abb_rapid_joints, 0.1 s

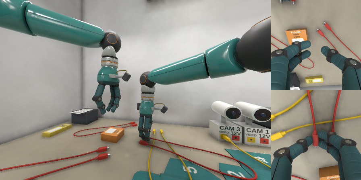R joints 103 22 -80 53 94 -82 -109, 581 9 872, -2 3 -100, -94 33 3, 8, tips 0 -14 145, 12 11 147, -12 12 147. L joints 115 58 -87 96 102 -87 43, 508 150 995, 3 7 -100, -95 32 -1, 20, tips 0 19 145, 12 -18 147, -12 -18 147. Torso joints 448. Base. Head 7 0. Camera 195 11 1063, 99 12 0, 12 -99 0
T_ROB_R: MoveAbsJ [103.1,22.3,-80.4,53.0,94.0,-82.3,-108.7], vmax, fine, tool0;
T_ROB_R: g_MoveTo 8.3;
T_ROB_R: Set_thumb [0.0,-13.8,145.2];
T_ROB_R: Set_index [11.5,11.5,146.6];
T_ROB_R: Set_middle [-11.5,11.7,146.7];
T_ROB_L: MoveAbsJ [114.9,57.9,-86.7,96.2,102.4,-86.6,42.8], vmax, fine, tool0;
T_ROB_L: g_MoveTo 20.5;
T_ROB_L: Set_thumb [0.0,19.3,145.3];
T_ROB_L: Set_index [11.5,-18.2,146.6];
T_ROB_L: Set_middle [-11.5,-18.3,146.8];
Set_torso [448.5];
Set_base [0.0,0.0,0.0];
Set_head [6.8,0.1];

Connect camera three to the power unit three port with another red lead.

T_ROB_R: MoveAbsJ [104.4,24.0,-79.3,55.0,94.6,-84.1,-108.0], vmax, fine, tool0;
T_ROB_R: g_MoveTo 0.0;
T_ROB_R: Set_thumb [0.0,7.2,134.7];
T_ROB_R: Set_index [11.5,-2.4,139.9];
T_ROB_R: Set_middle [-11.5,-4.0,138.9];
T_ROB_L: MoveAbsJ [115.2,53.5,-86.2,92.9,102.3,-87.0,44.0], vmax, fine, tool0;
T_ROB_L: g_MoveTo 20.6;
T_ROB_L: Set_thumb [0.0,19.1,145.5];
T_ROB_L: Set_index [11.5,-17.7,146.8];
T_ROB_L: Set_middle [-11.5,-18.2,146.8];
